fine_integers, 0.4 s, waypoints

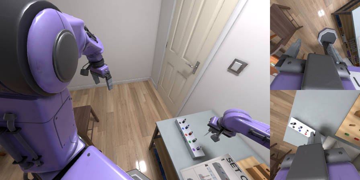R 554 -234 222, 30 -7 -95, -20 -98 1, 4. L 382 411 423, 0 0 -100, 0 -100 0, 94. Base. Camera 122 42 758, 63 37 -68, 51 -86 0
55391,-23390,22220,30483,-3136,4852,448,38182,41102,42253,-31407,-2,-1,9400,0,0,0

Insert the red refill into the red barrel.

56114,-17159,20913,30476,-3397,4827,37,38172,41101,42241,-31424,-4,3,9400,24,2,1
